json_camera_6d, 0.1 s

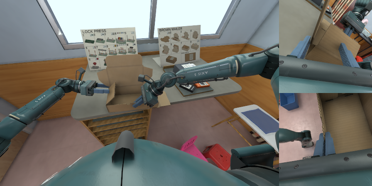R -22 60 480, -69 56 46, -12 -71 69, 3. L -176 -25 520, 97 6 23, 18 39 -90, 72. Base. Head -7 46. Camera 436, 0 -70 -72
{"right": {"position": [-0.022, 0.060, 0.480], "rotation": [-0.718, -0.417, -0.558, -0.122, -0.713, 0.690], "gripper": 0.003}, "left": {"position": [-0.176, -0.025, 0.520], "rotation": [0.146, -0.918, -0.368, 0.184, 0.390, -0.902], "gripper": 0.072}, "base": [0.000, 0.000, 0.000], "head": [-0.121, 0.801]}

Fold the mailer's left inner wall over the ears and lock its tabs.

{"right": {"position": [-0.022, 0.063, 0.484], "rotation": [-0.729, -0.409, -0.549, -0.125, -0.709, 0.694], "gripper": 0.000}, "left": {"position": [-0.163, -0.012, 0.523], "rotation": [0.182, -0.865, -0.468, 0.336, 0.502, -0.797], "gripper": 0.072}, "base": [0.000, 0.000, 0.000], "head": [-0.121, 0.801]}
